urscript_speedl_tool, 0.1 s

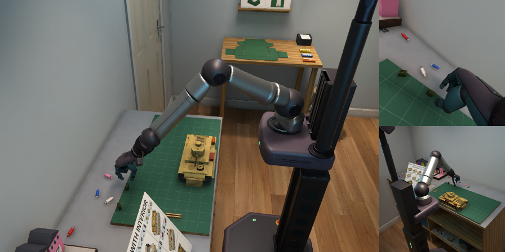R -260 938 946, 0 100 -1, -100 0 8, 14, tips 15 27 124, 15 67 126, 6 43 74, -10 40 66, -22 39 59. Base. Camera 1010, 0 58 82, 100 0 0

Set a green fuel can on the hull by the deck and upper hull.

speedl(in_tool([0.042, -0.005, 0.040, 0.04, -0.09, 0.09]), a=5)
rq_move(220)
set_thumb([0.000, 0.000, 0.000])
set_index([0.000, 0.000, 0.000])
set_middle([0.000, 0.000, 0.000])
set_ring([0.000, 0.000, 0.000])
set_little([0.000, 0.000, 0.000])
set_base([0.000, 0.000, 0.00])
